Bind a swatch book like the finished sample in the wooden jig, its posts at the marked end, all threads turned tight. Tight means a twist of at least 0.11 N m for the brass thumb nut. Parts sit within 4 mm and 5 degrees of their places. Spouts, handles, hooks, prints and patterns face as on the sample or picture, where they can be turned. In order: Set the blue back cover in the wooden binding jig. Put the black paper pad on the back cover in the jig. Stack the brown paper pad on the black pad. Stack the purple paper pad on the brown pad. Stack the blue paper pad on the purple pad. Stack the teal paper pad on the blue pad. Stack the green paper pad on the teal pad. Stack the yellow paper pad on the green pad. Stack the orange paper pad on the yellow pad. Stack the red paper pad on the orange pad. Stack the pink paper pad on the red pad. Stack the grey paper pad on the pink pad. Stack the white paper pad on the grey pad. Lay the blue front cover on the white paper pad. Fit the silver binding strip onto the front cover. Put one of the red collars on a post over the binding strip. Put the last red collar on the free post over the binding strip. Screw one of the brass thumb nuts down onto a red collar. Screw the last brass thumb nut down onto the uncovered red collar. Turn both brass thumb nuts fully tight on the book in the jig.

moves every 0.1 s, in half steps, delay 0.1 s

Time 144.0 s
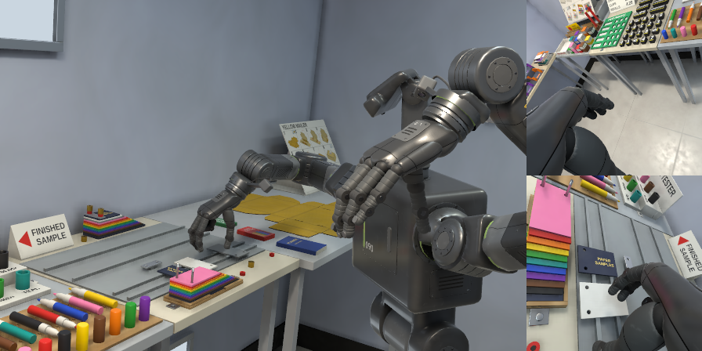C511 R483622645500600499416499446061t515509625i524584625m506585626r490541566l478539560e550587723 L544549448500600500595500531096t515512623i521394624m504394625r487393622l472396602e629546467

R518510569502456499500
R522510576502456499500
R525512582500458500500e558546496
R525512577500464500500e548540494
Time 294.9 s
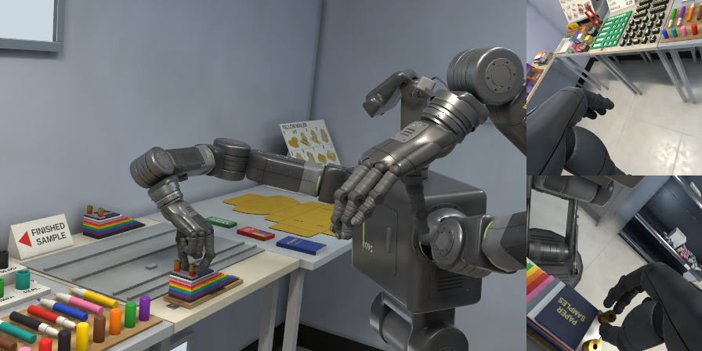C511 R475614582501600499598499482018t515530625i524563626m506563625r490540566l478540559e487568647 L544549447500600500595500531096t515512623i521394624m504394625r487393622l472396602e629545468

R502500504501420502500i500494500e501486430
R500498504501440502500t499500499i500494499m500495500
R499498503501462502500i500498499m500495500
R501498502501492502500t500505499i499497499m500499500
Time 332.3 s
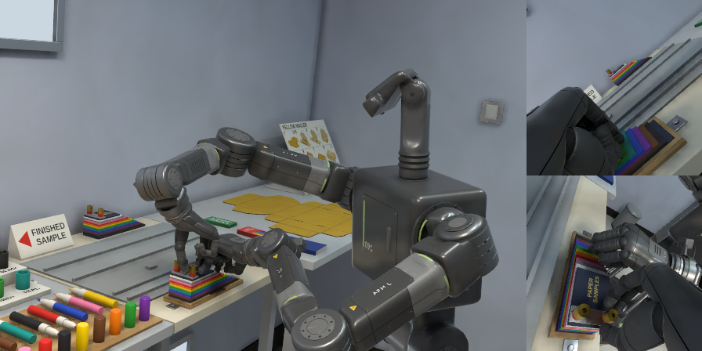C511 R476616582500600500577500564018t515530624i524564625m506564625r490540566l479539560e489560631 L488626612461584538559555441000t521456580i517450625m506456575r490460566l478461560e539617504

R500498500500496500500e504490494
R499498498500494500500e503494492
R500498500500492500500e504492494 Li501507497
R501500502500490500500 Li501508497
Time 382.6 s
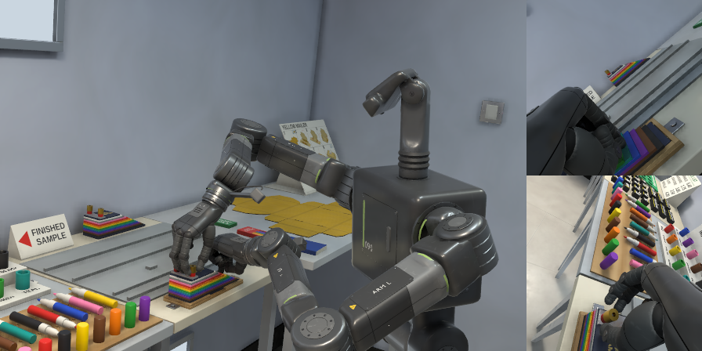C511 R476616582499600499429499430021t515530625i524567625m506565626r490540563l479540557e496559678 L489627613462584539559554441000t521456580i518458622m506456575r490460566l478461560e539617505

Rm500499500r500500502l500500502 Li501506498
Rr500500502
Li501507497
R502498499502492499500 Li501506497
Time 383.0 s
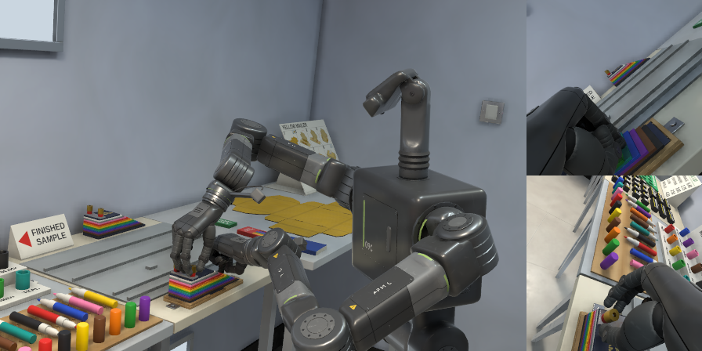C511 R476616582499600499429499430019t515529625i524564626m506564626r490540566l478540559e496559678 L489627613462584539560554441000t521457580i518458622m506456575r490460566l478461560e539617505

R500500500502480499500l501499501
R500500500500460500500e504506518 Li498504497
R499498498500440500500 Li499503498
R499498498500428500500 Li499501499
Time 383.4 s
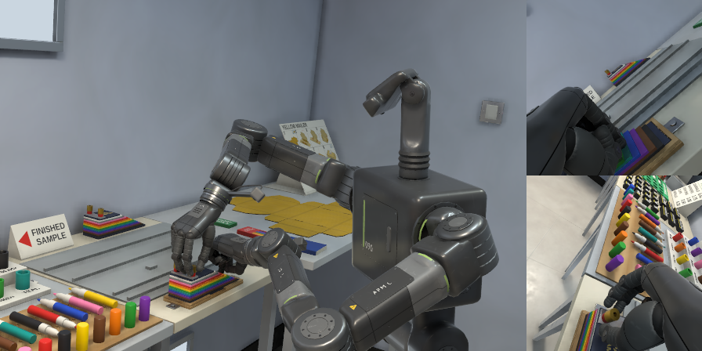C511 R476616582500600500444500417019t515529625i524564626m506564626r490540566l479539560e497560681 L489627613462584539559554441000t521456580i518458622m506456575r490460566l478461560e539617505

R498498496499424498500 Li499502499
R499498498497434499500
R499498498498450501500
R502500499501470502500 Li500504498
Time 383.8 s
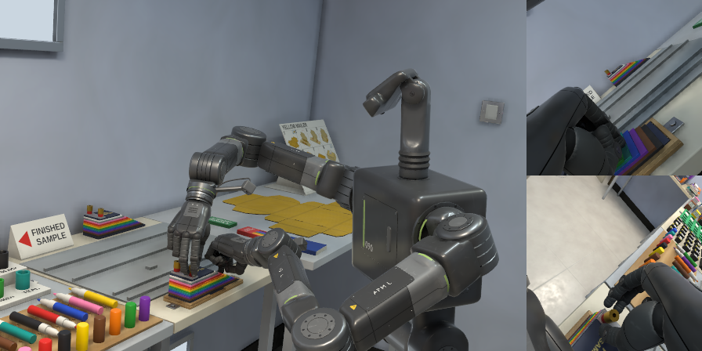C511 R476616582501600499488499401019t515529625i524564626m506564626r490540566l479539560e496566681 L489627613462584539559554441000t521456580i518457622m506456575r490460566l478461560e539617505

R501500497500486500500
R501498497500496500500
Rt500502500i500499500m500499500 Li500505498
Rt500506500i500494500m500495500
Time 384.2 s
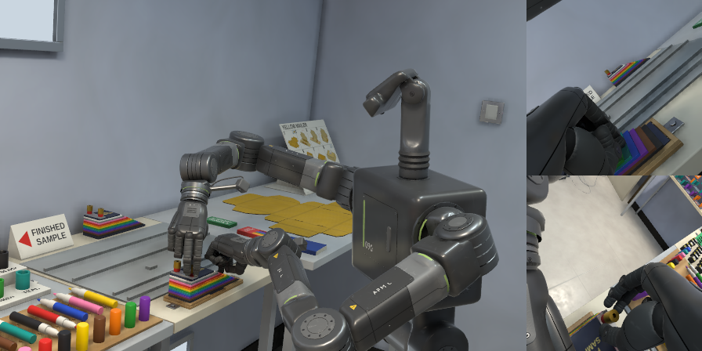C511 R476616582500600499497499400019t515529625i524564626m506564626r490540566l479539560e496566680 L489627613462584539559554441000t521456580i518457622m506456575r490460566l478461560e539617505

Li501505497
Rt500506500i500494500m500494500 Li501505497
Rt500501500i500494500m500494500
Ri500494499m500499499
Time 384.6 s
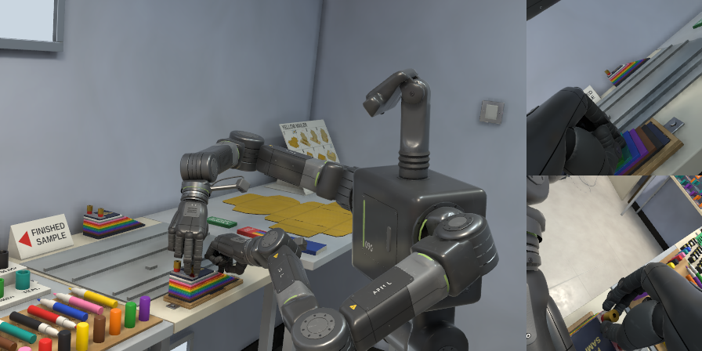C511 R476616582500600499497499400010t515534625i524558626m506559626r490540566l479539560e496566680 L489627613462584539559554441000t521456580i518457622m506456575r490460566l478461560e539617505

Rt500503499i500496500m500498499
Rt501516495i499495498m500493497r500500499l500500499 Li501506497
Rt503526490i498491496m499488495r500500497l500500497
Rl501500497 Li501507497
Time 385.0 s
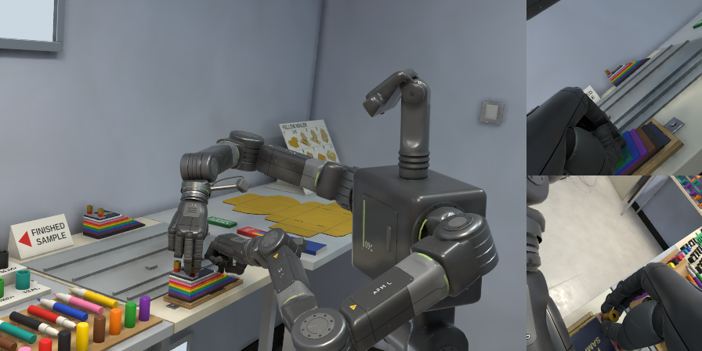C511 R476616582500600499497499400006t515535625i524555626m506558626r490540565l479539559e496566680 L489627613462584539559554441000t521456580i518457622m506456575r490460566l478461560e539617505

Rt503523491m499488494r500500497
Ri497491496r500500497l501501497 Li502508497
hold
Rr500500497
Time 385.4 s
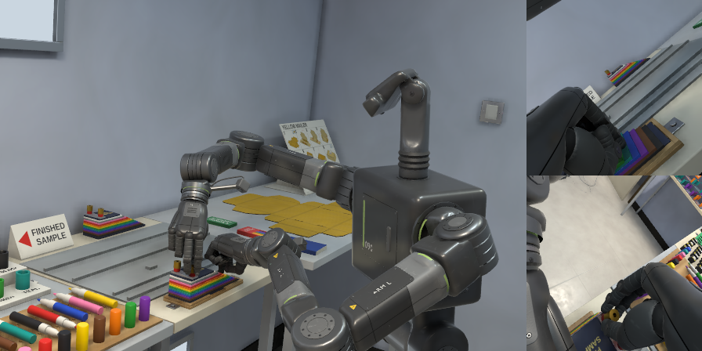C511 R476616582500600499497499400005t515536624i524554625m505557626r490540561l479540555e496566680 L489627613462584539559554441000t521456580i518458622m506456575r490460566l478461560e539617505

Rt503526490i498490496m500487494r500500497l500500498 Li503508496
R501498497500510500500t504528488i498488495m500486493l500500498
R501498497500524500500t504531486i497487494m500485492r500501497l500500498e506484508 Li502507496
R501498497500536500500t504528488i497489495m499486493l500501498
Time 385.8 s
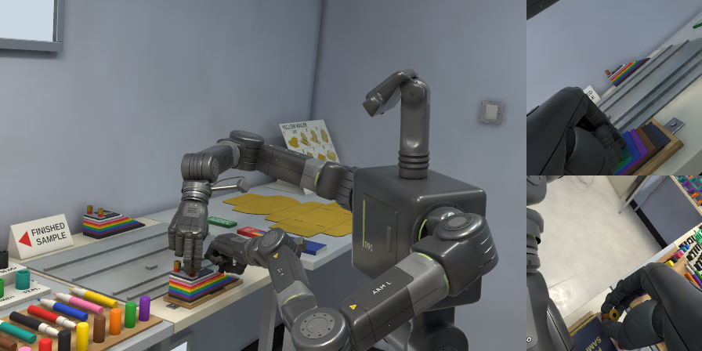C511 R476616582500600499490499401005t514536624i524554625m507558626r490540558l479540553e496565681 L489627613462584539559554441000t521457580i518459622m506456575r490460566l478461560e539618505

R501498497500540500500t505528488 Li500504498
R501498497500538500500t505524491i498492497m498487494r499501499 Li500504498
R499498498500534500500t506523491i498493497l500501499 Li500504498
R497500499502530499500t505525490i498493497m500485493r499501499e503478496
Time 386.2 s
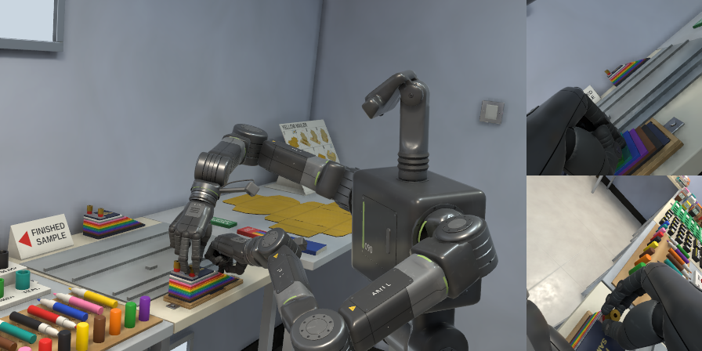C511 R476616582500600499465499406004t514536624i524552624m505559626r490541557l479541551e497562682 L489627613462584539560554441000t521456580i518457622m506456575r490460566l478461560e539618505

R497500499502528499500t505523491m500485493r500501499
R497498499500526500500t505526489i498493497m500484492r500502499
R497500499500522500500t506529487i498492496m500482490
R497498499500516500500t506530486i498491496m499481490
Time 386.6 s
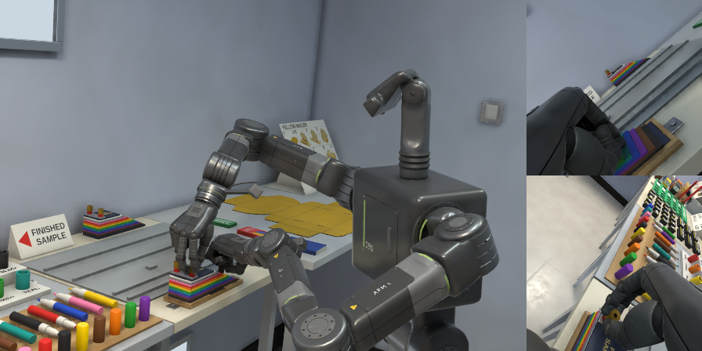C511 R476616582500600499449499414004t513537624i523551624m508560626r490543556l478542551e498559681 L489627613462584539559554441000t521456580i518457622m506456575r490460566l478461560e539618505

hold
R499498498503512501500i497492497m494480490
R499498498503522501500
R497500499502530499500t508529487i498493497m496479489
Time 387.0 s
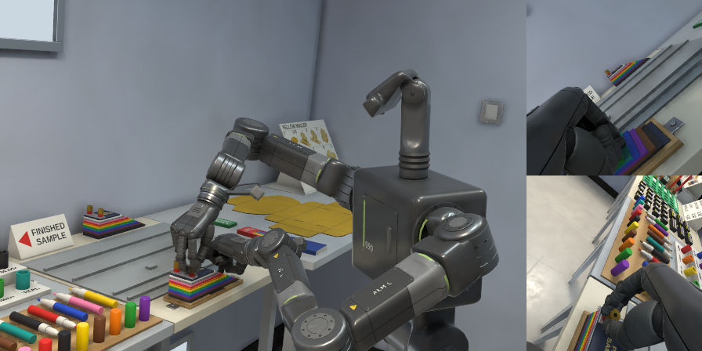C511 R476616582500600499441499419003t512537624i523551624m510560626r490543556l478542551e497558680 L489627613462584539560554441000t521456580i518457622m506456575r490460566l478461560e539618505

R497500499500532500500
R498498501500524500500t510530486i498494497m494478488
Rt510529487i498496498
R497498499502504499500t505514495i499498499m496489495
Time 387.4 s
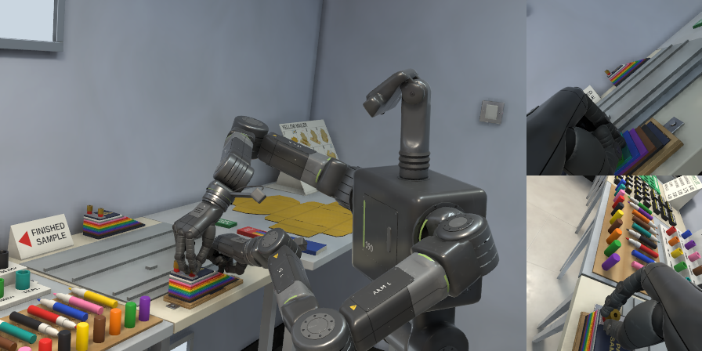C511 R476616582500600499429499429003t511537624i523549624m509561627r490543556l478542551e497557678 L489627613462584539559554441000t521456580i518457622m506456575r490460566l478461560e539618505

Rt501500500i501500500m501499500
Rt501499500i501501500m502500500
Rt501498500i500502500m502501500
R498500501t501498500i500503500m501501499 Li501505497
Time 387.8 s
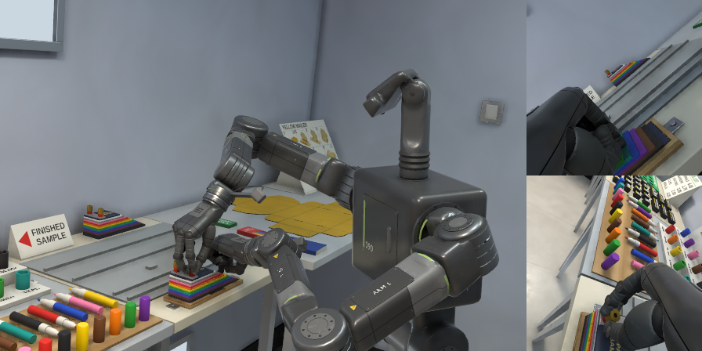C511 R476616582500600499429499430007t511535624i524550624m510563627r490543556l478542551e497557678 L489627613462584539559554441000t521456580i518457622m506456575r490460566l478461560e539618505

Rt501497500i500504500m502502499
Rt502494500i501511501m499504499r500499502l500499501 Li501506497
Rt502496500i501514501m498503498r500498506l500498505
Rt502498500i499514501m496500499r500498504l500499504
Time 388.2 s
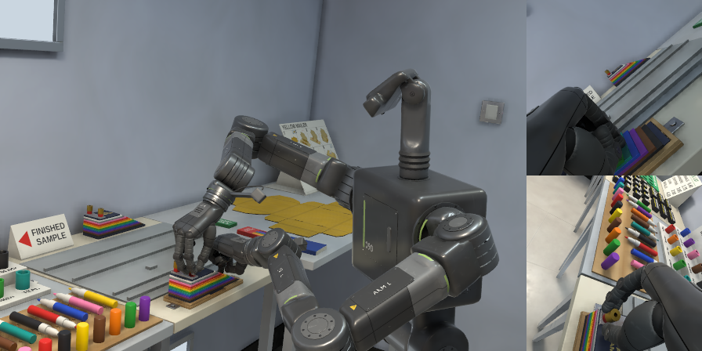C511 R476616582500600499429499430018t513530624i525560624m510566626r490542558l478540552e497557678 L489627613462584539559554441000t521456580i518457622m506456575r490460566l478461560e539618505

Rt502500500i499506501m497498500r500499507l500500505 Li501507497
Ri499500501r500499505l501499504
Rm499499500r500499505l501499504
Ri500497500m499499500r500500502
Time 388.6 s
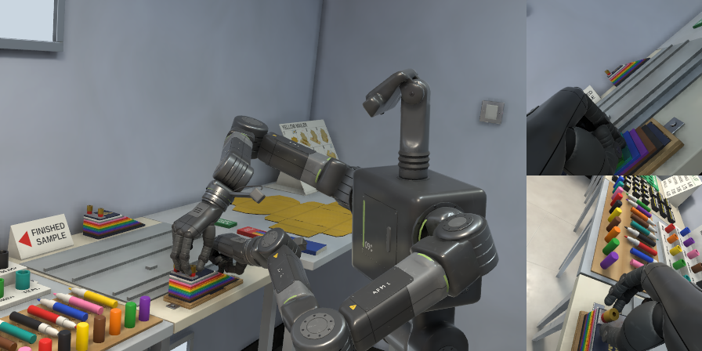C511 R476616582500600499429499430020t515530624i524565625m507564626r490540565l479539558e497557678 L489627613462584539559554441000t521456580i518458622m506456575r490460566l478461560e539618505

Rr500500501
Rl500500501
R501494497t500496500i500504500m500504500
R501480497t500490500i500510500m500510500
R499462498t500485500i500515500m500515500 L496508491i501506497
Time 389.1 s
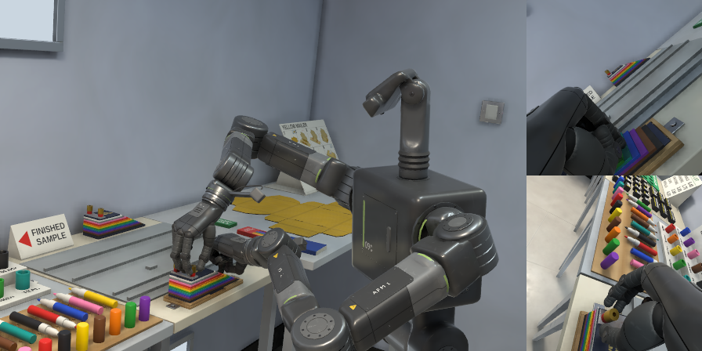C511 R476614582500600500429500430026t515526624i524567625m506568625r490540566l478539560e497556678 L489627613462584539560554441000t521456580i518458622m506456575r490460566l478461560e539618505

R494444496e510472502 L497490490
R487430491e510464493 L503466487i501505497
R475426481 L522436478
R465430475 L547420464i499500500
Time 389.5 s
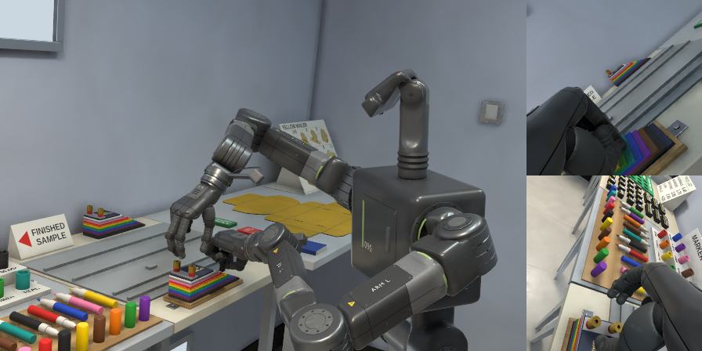C511 R473602580500600499429500430049t515515624i524579625m506579626r490540566l478539560e498550676 L490621611462585537560553441000t521456580i519463619m506456575r490460566l478461560e538614503

R460436473 L573430457i498492504
R461440475 L585444451i498490505e516470452
R468452480 L582456440e528470439
R478466486 L565460423e541468424
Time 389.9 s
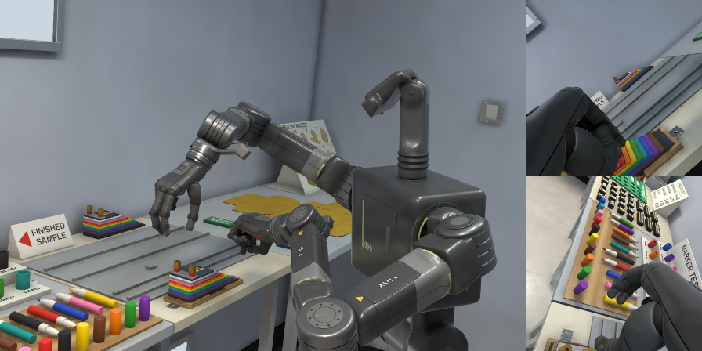C511 R465590576500600500429500430050t515514624i524579625m506579626r490540566l478539560e497546671 L505609601462584537560554441000t521456580i517453624m506456575r490460566l478461560e541608494

R489482492 L533468408e560466410
L500476397e578462401
L480482392e593458403
L473486391
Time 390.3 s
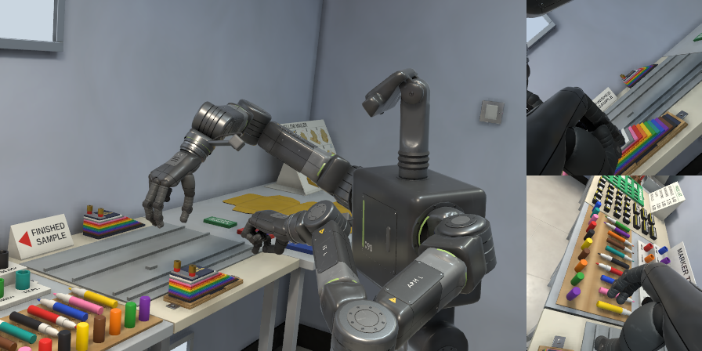C511 R463588575500600500429500430050t515514624i524579625m506579626r490540566l478539560e497546669 L507604581462585537560553441000t521456580i517452624m506456575r490460566l478461560e555600475

L470486394
L470484394
L470486394
L469484393
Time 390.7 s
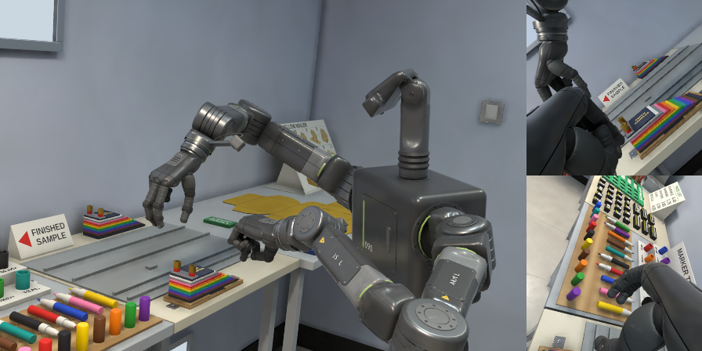C511 R463588575500600500429500430050t515514624i524579625m506579626r490540566l478539560e497546669 L501601560462585537560553441000t521456580i517452624m506456575r490460566l478461560e574592462

L471486396
L472486402
L480490423
L488492448
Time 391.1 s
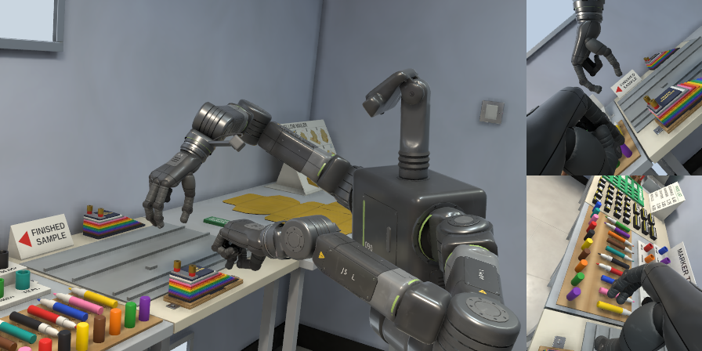C511 R463588574500600500429500430050t515514624i524579625m506579626r490540566l478539560e497546669 L495599540462584538560554441000t521456580i517452624m506456575r490460566l478461560e585587458

L495496476
hold
L501498502
hold
R501498502
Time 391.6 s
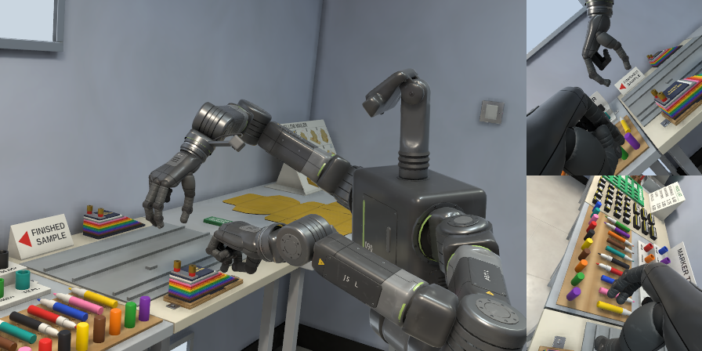C511 R463588574500600500429500430050t515514624i524579625m506579626r490540566l478539560e497546669 L494598536462585537560553441000t521456580i517452624m506456575r490460566l478461560e587588458

hold
hold
R502498504
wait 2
R502498504
hold
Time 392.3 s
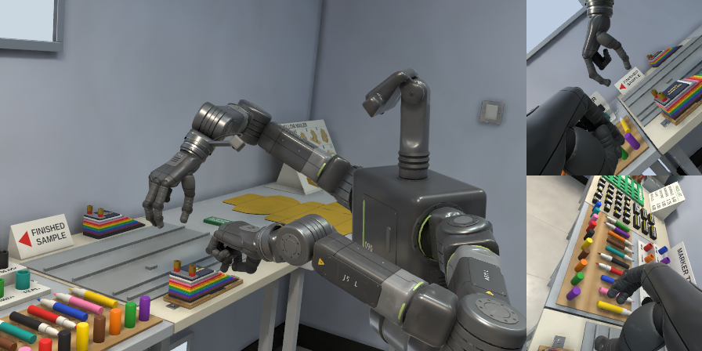C511 R463588575500600500429500430050t515514624i524579625m506579626r490540566l478539560e497546670 L494598536462585537560553441000t521456580i517452624m506456575r490460566l478461560e587588458

hold
hold
hold
hold
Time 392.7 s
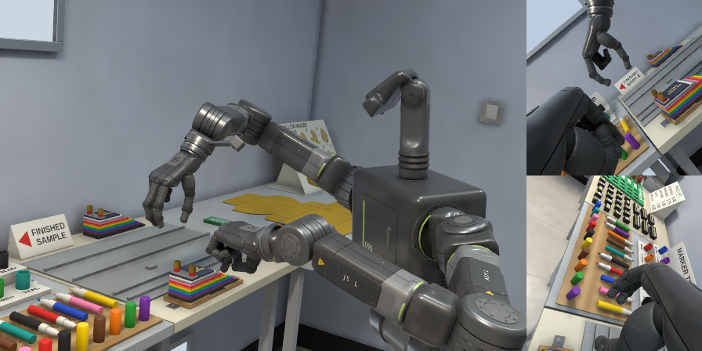C511 R463588575500600500429500430050t515514624i524579625m506579626r490540566l478539560e497546670 L494598536462585537560553441000t521456580i517452624m506456575r490460566l478461560e587588458

hold
hold
hold
hold
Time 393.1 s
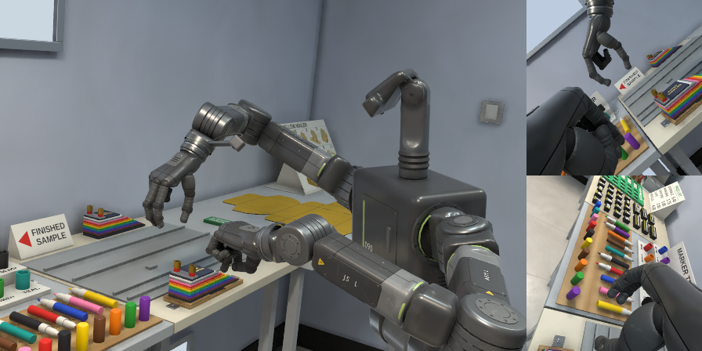C511 R463588575500600500429500430050t515514624i524579625m506579626r490540566l478539560e497546670 L494598536462585537560553441000t521456580i517452624m506456575r490460566l478461560e587588458

done
